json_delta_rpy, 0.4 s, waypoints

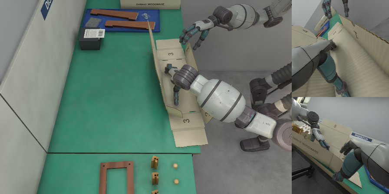R 613 -103 867, 53 41 -74, 69 30 66, 94, tips 21 1 153, 30 115 155, 6 115 154. L 723 157 796, 19 1 -98, -12 99 -1, 119, tips 21 45 130, 30 -160 130, 5 -160 131. Base. Camera 850 945 1790, 0 -59 -80, -100 0 0

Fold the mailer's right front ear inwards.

{"right": {"position": {"x": 29.9, "y": 2.2, "z": -4.4}, "rotation": {"roll": 0.0, "pitch": 0.5, "yaw": 0.5}, "thumb": {"thumb_x": 0.1, "thumb_y": 0.0, "thumb_z": 0.0}, "index": {"index_x": 0.0, "index_y": 0.5, "index_z": -0.1}, "middle": {"middle_x": 0.0, "middle_y": -0.1, "middle_z": 0.0}}, "left": {"position": {"x": -1.4, "y": 0.5, "z": -19.6}, "rotation": {"roll": 0.5, "pitch": 0.1, "yaw": -0.6}, "thumb": {"thumb_x": 5.3, "thumb_y": -3.8, "thumb_z": 0.9}, "index": {"index_x": 5.0, "index_y": 9.0, "index_z": 6.0}, "middle": {"middle_x": 0.1, "middle_y": 0.0, "middle_z": -0.1}}}
